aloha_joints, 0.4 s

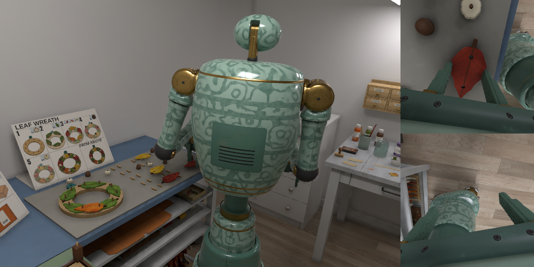R joints 5 3 -12 95 43 -118 52, 362 -196 789, 0 0 -100, 0 -100 0, 110. L joints -3 17 -7 112 63 -130 27, 321 272 839, 0 0 -100, -54 -84 0, 54. Torso joints 427. Base. Camera -1131 -106 1530, 92 22 -33, 25 -97 6
[-0.044, 0.290, -0.122, 1.963, 1.102, -2.278, 0.478, 0.49, 0.086, 0.061, -0.206, 1.659, 0.759, -2.058, 0.905, 1.00, 0.427, 0.000, 0.000, 0.000]

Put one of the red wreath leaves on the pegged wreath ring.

[-0.075, 0.330, 0.117, 2.065, 1.368, -2.531, 0.787, 0.40, 0.086, 0.060, -0.206, 1.660, 0.758, -2.059, 0.905, 1.00, 0.427, 0.000, 0.000, 0.000]
